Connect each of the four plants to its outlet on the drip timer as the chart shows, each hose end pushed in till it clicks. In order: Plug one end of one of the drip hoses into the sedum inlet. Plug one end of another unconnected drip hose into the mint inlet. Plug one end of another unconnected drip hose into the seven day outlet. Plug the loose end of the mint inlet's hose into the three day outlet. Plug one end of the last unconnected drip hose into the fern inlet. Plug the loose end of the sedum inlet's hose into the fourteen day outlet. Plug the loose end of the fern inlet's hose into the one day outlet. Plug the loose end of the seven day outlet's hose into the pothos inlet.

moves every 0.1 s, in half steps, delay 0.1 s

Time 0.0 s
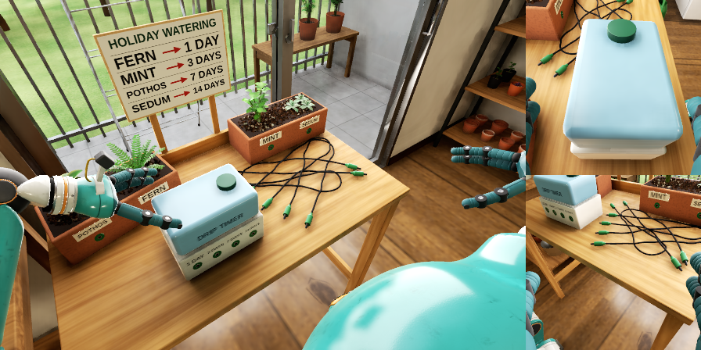C544 R600605355412539527530502595126t500425646i512574647m488574647e664634286 L449606344568557546556500417126t500575645i512426647m488426647e412612254

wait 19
R500494500e506484491 L500492500
R500478500502500501500e516456479 L500474500502500501500e502478499
R501460498e521436477 L501456498e504460499
R502450499502500501500e521428483 L501446498502500501500e506450500
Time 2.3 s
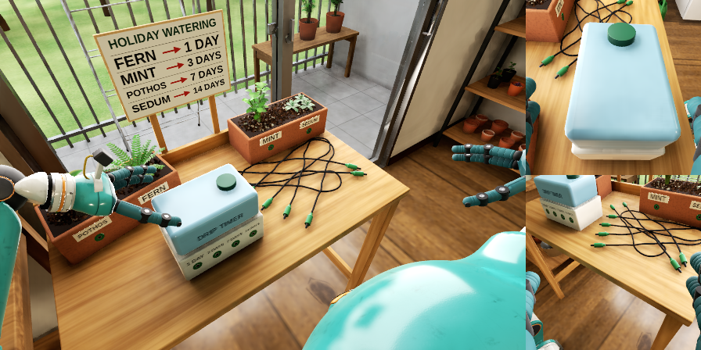C544 R600602355412538527530501595126t500425646i512574647m488574647e666629284 L449603344568557546556500417126t500575645i512426647m488426647e413610254

R502446501e520430487 L500444500e506446500
R500452500e517438490 L500452500e509448498
R500462500e513446491 L500464500e512452495
R499478502498500499500e509456488 L499484502498500499500e515460491
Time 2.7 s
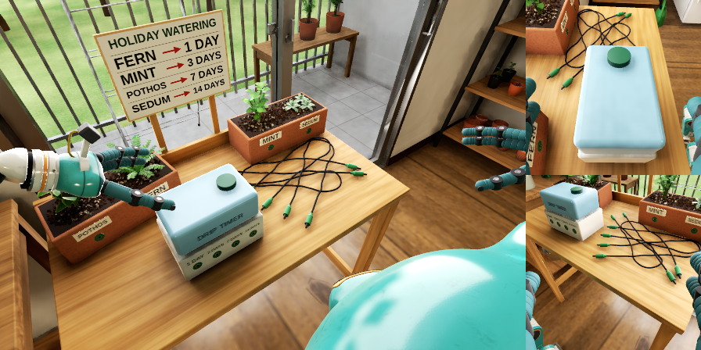C544 R600591354411538527529500596126t500425646i512574647m488574647e670614281 L449591343568557546556501417126t500575645i512426647m488426647e414599254

R499498502496500499500e506472491 L499504502496500499500
L499510502
hold
hold
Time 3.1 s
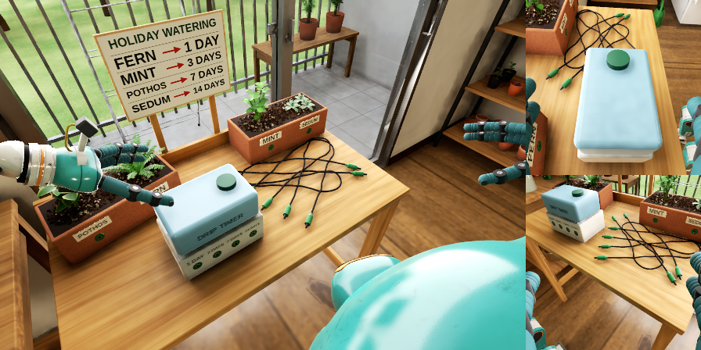C544 R600589355412539526529502596126t500425646i512574647m488574647e672608280 L449591344568557545555499417126t500575645i512426647m488426647e416594252

hold
R462506525508486510500t500505500i500495500m500495500 L507496504480478472500t500495500i500505500m500505500
R423514548516472519500t500512500i500488500m500488500 L513494507461458444500t500488500i500512500m500512500
R407514554516466517500 L510494509455454434500t500488500i500512500m500512500
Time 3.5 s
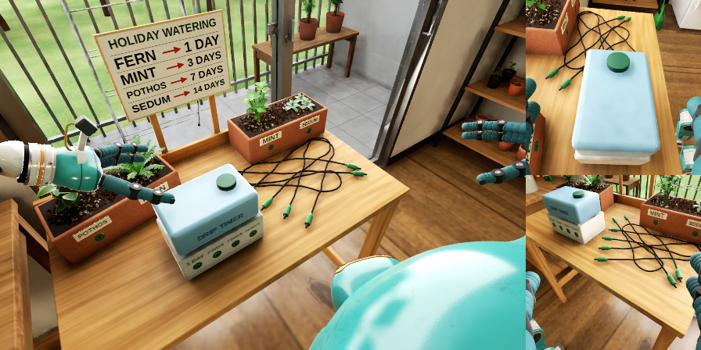C544 R597589356409535524526501597126t500426646i512573647m488573647e671610283 L450590344570554547560491421126t500574646i512427647m488427647e416594252

R405506547515468512500t500510499i500490499m500490499 L507490506455456434500t500490500i500511500m500511500
R400500540514472508500t500507500i500489500m500489500 L503490505455460434500t500493500i500511500m500511500
R400496536512476501500t500506500i500489500m500489500 L501490504453464434500t500494500i500511500m500511500
R400492534510480494500t500505500i500488500m500488500 L498490506452466431500t500495500i500511500m500511500
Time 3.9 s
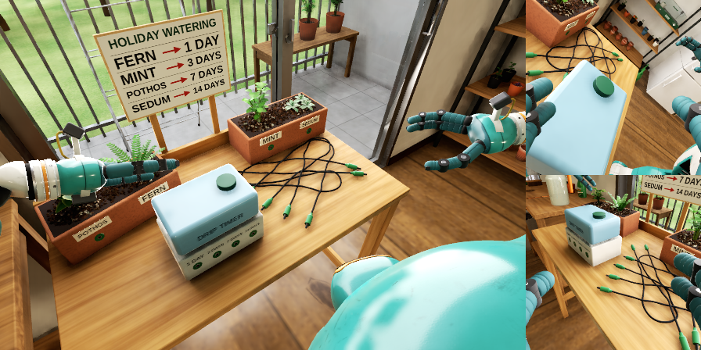C544 R576591366403524504502491600101t500440646i512558647m488558647e666616308 L452588346575535556563437455102t500560646i512442647m488442647e417599246

R402490534509484488500t500506500i500489499m500489499 L497488505450468429500t500494500i500511499m500511499
R402486534506492477500t500507500i500488494m500488494 L495488503451470429500t500493499i500511494m500511494
R405484537502500468500t500508500i500488489m500488489 L495488503452474431500t500492500i500512490m500512490
R423484542496514462500t500509499i500487485m500487485 L493488502455478434500t500491499i500513485m500513485
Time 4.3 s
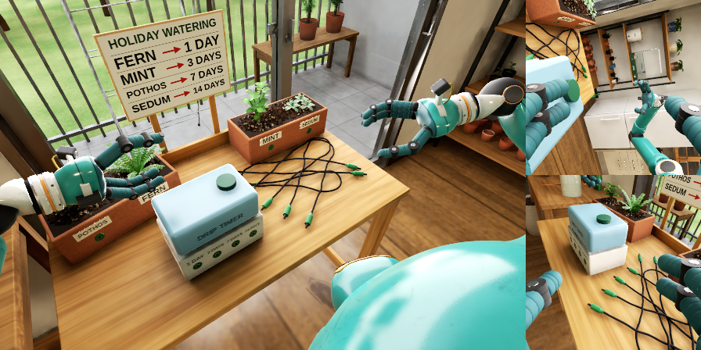C544 R557589372405531494489485598083t500445646i512546646m488546646e660607334 L451585347574519564532406492084t500555646i512454646m488454646e418601239

R441484544492528461500t500509496i500489489m500489489e473378588 L493490504459480435500t500491496i500511489m500511489
R453484544487540463500t500509492i500490494m500490494e467388572 L493488502458482433500t500491492i500510493m500510493
R460488541482548466500t500509489i500490498m500490498e452408564 L493488502453484428500t500491489i500510498m500510498
R459486537480556472500t500512487i500494499m500494499e436434562 L493486502452484425500t500488487i500506499m500506499
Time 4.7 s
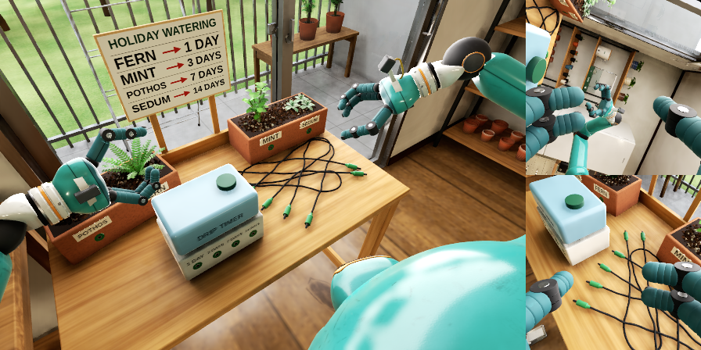C544 R542587381417556504498491600057t500456644i512530632m488530632e653582354 L450583348569505572481405525057t500544644i512470632m488470632e418600234

R451484528481560476500t500511491i500495500m500495500e417458565 L495488505453486426500t500489491i500505500m500505500
R442476518488562484500t500509495e395472567 L495492503454488424500t500492495i500503500m500503500
R435462512495562488500t500506498 L497490503454490424500t500494499
R451468504500544494500t500505500 L499492504454490424500t500495500
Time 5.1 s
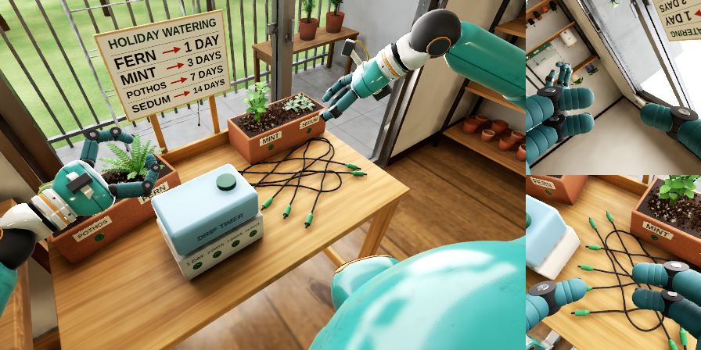C544 R531583389439573530544501590034t500471630i512522631m488522631e635572368 L448580349559494581428451549034t500529630i512478631m488478631e417596228

R479482501502520499500t500504500 L501490504454490424500t500496500
Rt500505499i500498499m500498499 L505494505454490422500t500495499i500502499m500502499
Rt500501500i500499500m500499500 L507496506454490422500t500499500i500501500m500501500
Rt500501500i500501500m500501500 L504498507454490422500t500498499i500502499m500502499
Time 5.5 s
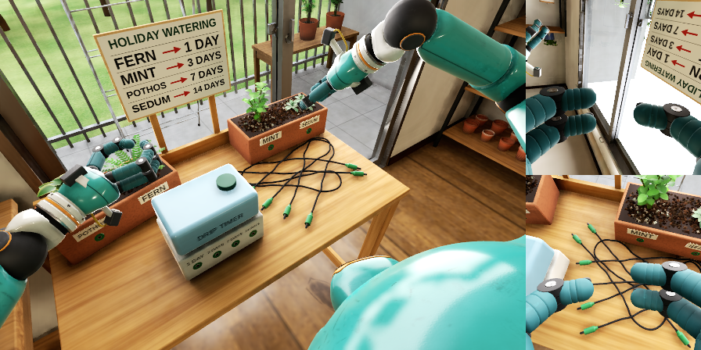C544 R525579390448574542562499579027t500476629i512521631m488521631e623569373 L448578350548492588414517548028t500524629i512479631m488479631e415589225

Ri500501500m500501500 L502500507456488424500t500499500i500499500m500499500
L502502507458486425500t500499500
L504504509458484425500
L502506509458480425500
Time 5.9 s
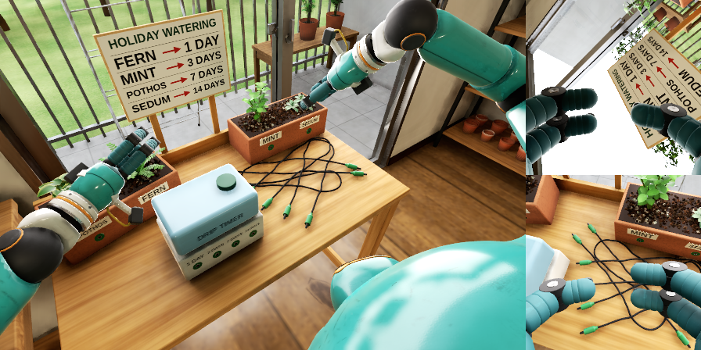C544 R525579390447574541561499579027t500477629i512521631m488521631e623569373 L448578352535497594439575525026t500522629i512480630m488480630e414580224

L498506508458476425500
L496508507459474427500
L495508505461472428500
L493508502461470428500
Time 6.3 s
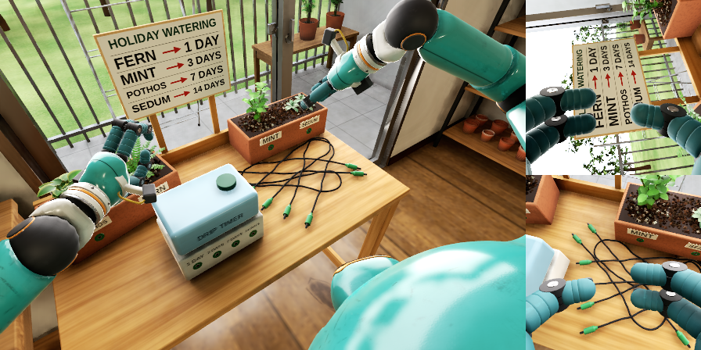C544 R525579390447574541561499579027t500477629i512521630m488521630e623569373 L447580354520511597489599491026t500522629i512479630m488479630e413574226

L491506502463466428500
L494504500465462431500
L496502499465460431500
L500498494465460431500
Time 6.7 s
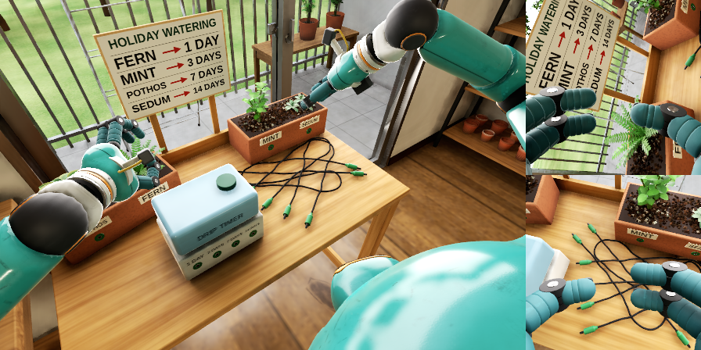C544 R525579390447574541561499579027t500477629i512521630m488521630e623569373 L446582354506530595546584470026t500522629i512479630m488479630e412574231

L503496490465458435500
L510492484465456437500
L516490479465452437500
L522484471462450440500e501476560
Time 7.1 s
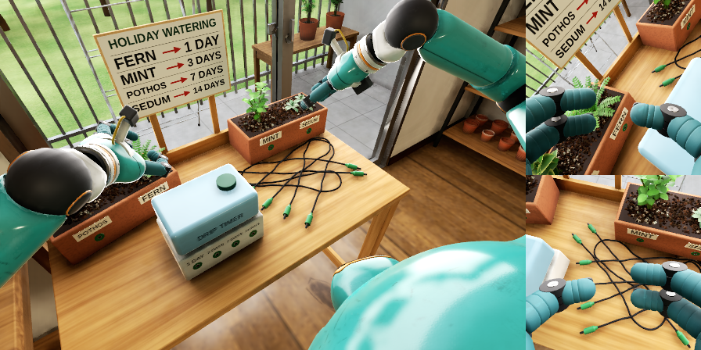C544 R525579390447574541561499579027t500477629i512521630m488521630e623569373 L446582352498550587584548474026t500522629i512479630m488479630e411575241

L529482462461452444500e504464557
L523484469470466463500e504472540
L510494486
L503500497497498497500
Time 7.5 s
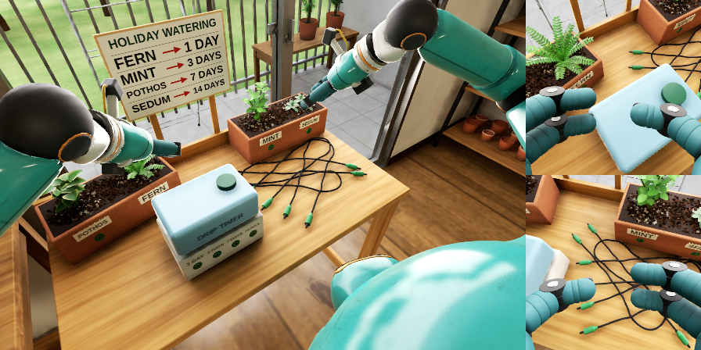C544 R525579390447574541561499579027t500477629i512521630m488521630e623569373 L451579344497573568600502503026t500522629i512479630m488479630e412569252

hold
hold
E508512
E523535
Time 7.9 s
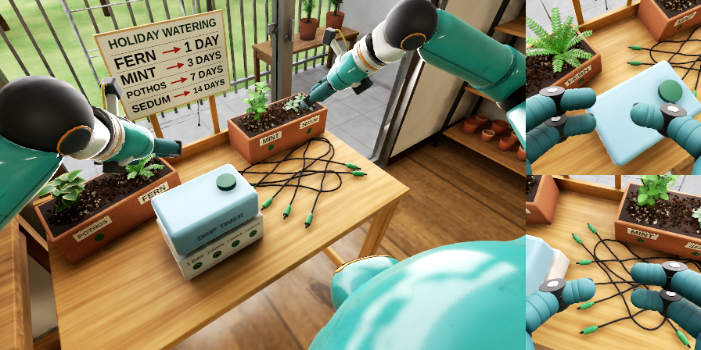C544 R525579390447574541561499579027t500477629i512521630m488521630e623569373 L452579344497574567600500504026t500522629i512479630m488479630e412569253

E540559
E546569
E537556
hold
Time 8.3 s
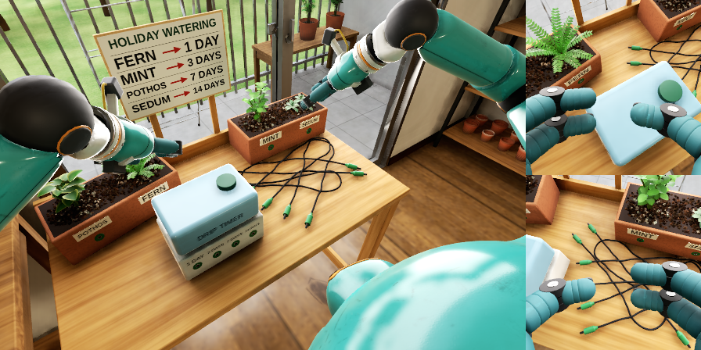C544 R525579390447574541561499579027t500477629i512521630m488521630e623569373 L452579344497574567600500504026t500522629i512479630m488479630e412569253

hold
hold
hold
hold
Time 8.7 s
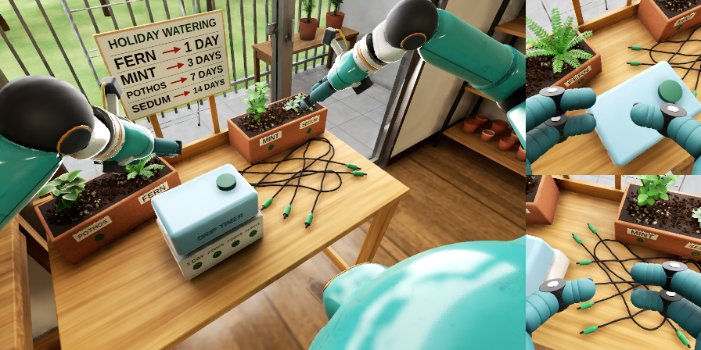C544 R525579390447574541561499579027t500477629i512521630m488521630e623569373 L452579344497574567600500504026t500522629i512479630m488479630e412569253

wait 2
B505498504
B517492513
B531486524
L498504512 B540482531
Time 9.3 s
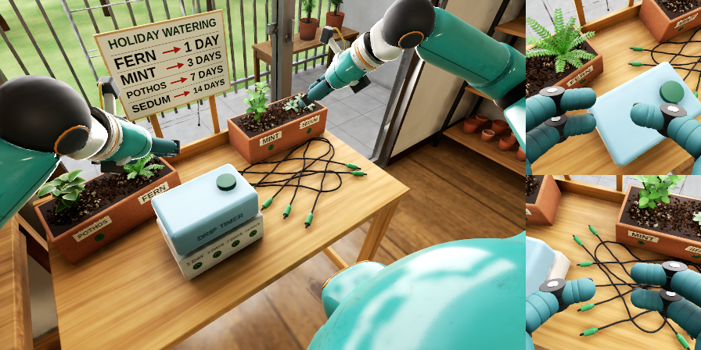C544 R523578391447574541560499580027t500477629i512521630m488521630e621569377 L450578344496574567600500506026t500522629i512479630m488479630e412569254

B541481531
B534485525
B520491515
hold
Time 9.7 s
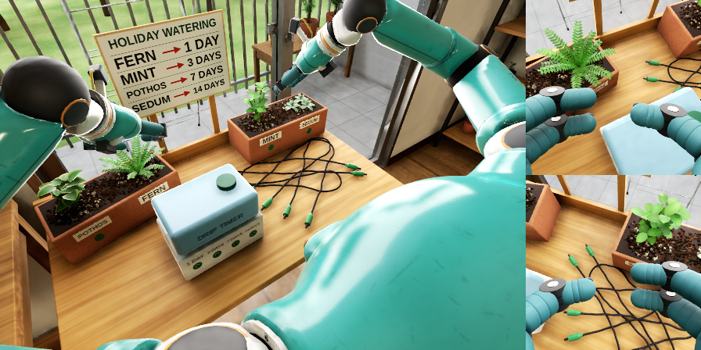C544 R510579409443575535553500585027t500477629i512521630m488521630e609569401 L441579356490575566599500514026t500522629i512479630m488479630e411569260

hold
hold
hold
hold
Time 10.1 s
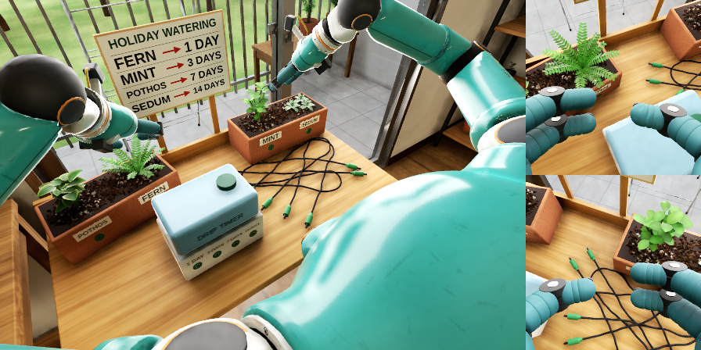C544 R508578408443574535552499585027t500477629i512521630m488521630e607568403 L441578355489574566599500515026t500522629i512479630m488479630e411569260

hold
hold
hold
hold
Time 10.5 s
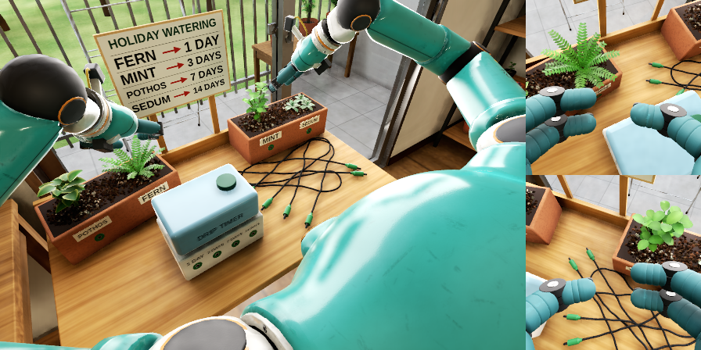C544 R508579409443574535552499585027t500477629i512521630m488521630e608569403 L440578355489574566599500515026t500522629i512479630m488479630e411569260

hold
R517512504
R536526507501498498500
R553538511
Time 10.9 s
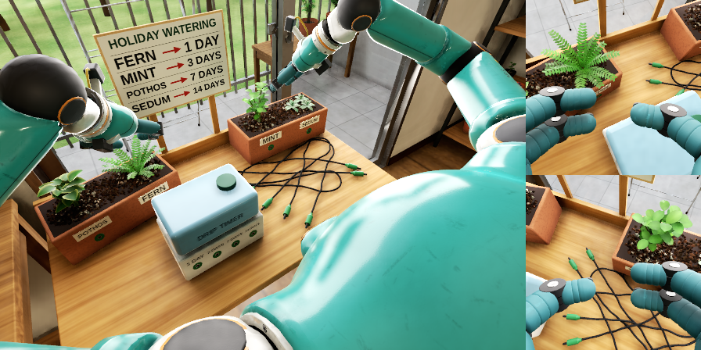C544 R509580409443574535552499585027t500477629i512521630m488521630e609569403 L440579355490574566599500515026t500522629i512479630m488479630e411569260

R563548513501498496500
R571560513498496492500
R572566511498496489500
R568570509495496485500
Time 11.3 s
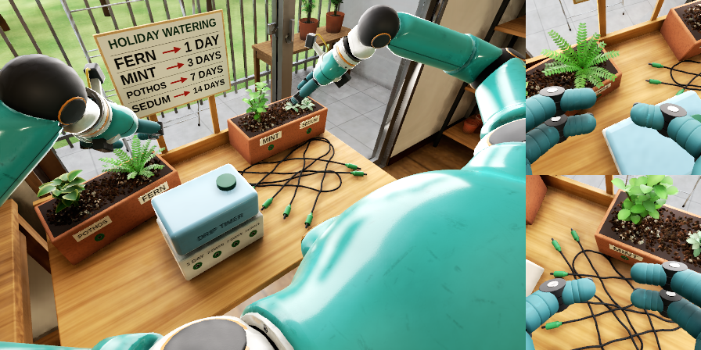C544 R523590412445576534550497587027t500477629i512521630m488521630e626570397 L440579355490574566599500515026t500522629i512479630m488479630e411569260

R567574508490496482500
R565576507488496478500
R562576507487496472500
R562576507483496467500
